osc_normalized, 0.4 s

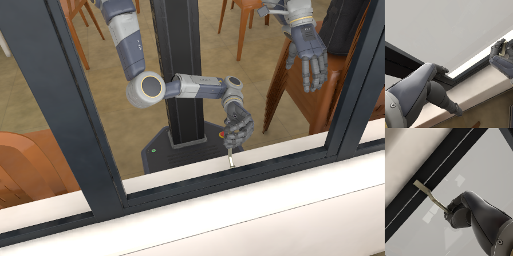R 437 14 748, 64 -76 5, 77 64 -6, 0, tips 16 46 122, 20 54 125, 3 48 124, -13 53 121, -30 51 109. L 358 252 865, 0 0 -100, -100 0 0, 96, tips 15 12 123, 21 -106 124, 4 -106 125, -13 -107 122, -28 -104 102. Camera 1018 -198 1382, -72 14 -68, 25 97 -6

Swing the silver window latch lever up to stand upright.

[0.023, -0.057, 0.004, 0.089, -0.018, 0.001, 1.00, -0.021, -0.096, 0.076, 0.003, 0.072, 0.044, -0.003, 0.018, 0.017, -0.002, 0.012, 0.011, -0.014, 0.003, 0.002, -0.004, 0.010, -0.001, 0.000, 0.000, 0.000, -1.00, 0.000, 0.000, 0.000, 0.000, 0.000, 0.000, 0.000, 0.000, 0.000, 0.000, 0.000, 0.000, 0.000, 0.000, 0.000]
